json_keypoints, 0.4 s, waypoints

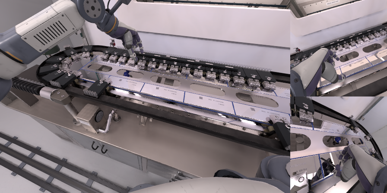R 192 -790 42, 0 1 -100, 23 -97 0, 9, tips 17 30 106, 18 64 108, 6 43 75, -10 40 66, -22 39 60. L 569 -94 241, -22 -36 -91, -85 53 0, 37, tips 15 -11 125, 15 -82 126, 6 -44 74, -10 -40 66, -21 -39 60. Base. Camera 127 -19 459, 66 -16 -73, -23 -97 0
{"right": {"points": [191.9, -790.5, 162.4, 188.8, -775.7, 42.4, 195.6, -803.9, 42.3], "thumb": [17.1, 29.6, 106.4], "index": [18.0, 63.8, 107.7], "middle": [6.3, 43.4, 74.7], "ring": [-9.5, 40.0, 65.9], "little": [-21.6, 39.0, 60.0]}, "left": {"points": [594.8, -51.0, 349.4, 544.4, -79.1, 240.5, 592.8, -109.0, 240.6], "thumb": [15.0, -11.2, 124.7], "index": [15.5, -82.5, 125.8], "middle": [6.4, -43.7, 74.3], "ring": [-9.9, -40.3, 66.3], "little": [-20.9, -38.8, 59.7]}, "base": [0.0, 0.0, 0.000]}

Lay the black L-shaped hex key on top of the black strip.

{"right": {"points": [190.6, -791.2, 157.0, 187.6, -776.8, 37.0, 194.3, -804.7, 36.9], "thumb": [17.1, 29.5, 106.4], "index": [17.8, 63.9, 107.9], "middle": [5.9, 43.5, 74.7], "ring": [-9.5, 40.0, 65.4], "little": [-20.6, 39.4, 59.5]}, "left": {"points": [595.0, -50.7, 349.3, 544.6, -78.8, 240.3, 593.0, -108.7, 240.5], "thumb": [15.5, -10.4, 124.7], "index": [15.5, -82.6, 125.8], "middle": [6.4, -43.7, 74.4], "ring": [-9.9, -40.5, 66.0], "little": [-20.7, -38.7, 59.8]}, "base": [0.1, 0.1, 0.000]}
